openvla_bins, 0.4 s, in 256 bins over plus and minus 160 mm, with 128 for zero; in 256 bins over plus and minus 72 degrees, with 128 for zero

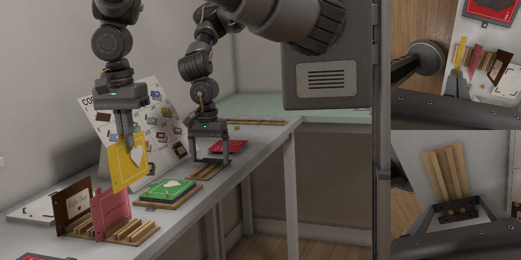R 44 87 1608, 8 97 24, -90 -3 44, 96. L -144 24 1121, 12 97 22, -89 1 46, 1. Base. Camera 499, -8 -97 -24

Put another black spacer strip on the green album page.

108 117 91 128 128 128 212 128 128 128 128 128 128 1 128 128 128
